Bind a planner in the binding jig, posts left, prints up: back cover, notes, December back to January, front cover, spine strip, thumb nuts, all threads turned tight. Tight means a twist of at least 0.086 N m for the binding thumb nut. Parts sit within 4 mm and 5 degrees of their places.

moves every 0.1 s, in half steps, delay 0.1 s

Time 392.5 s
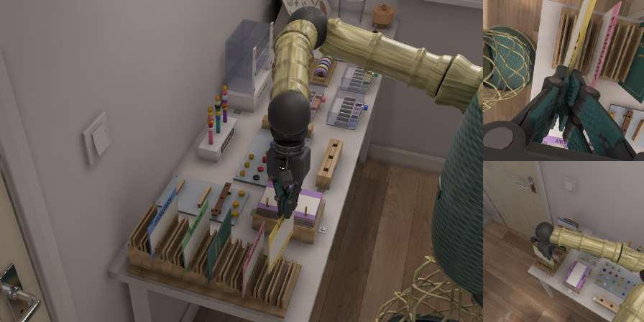C540 R528721475505599486411511545002e549679600

R516502535475524487500e539554575
R514504538475524487500e546552578
R514502536475526487500e549550575
R516502535475524487500e553548572
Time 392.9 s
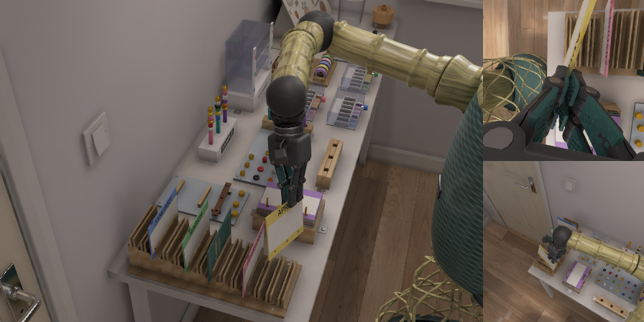C540 R532721483510594466423529557002e559690616

R516504535475524487500
R514506536475526487500
R514506536473526488500e566556565
R514508536473524488500
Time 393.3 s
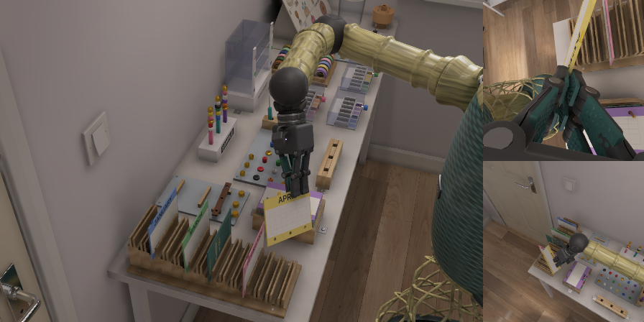C540 R535722491509584447438547563002e572700631

R514510538473524488500
R514510536475524487500
R514514536475524487500e582550556
R514516536475524487500
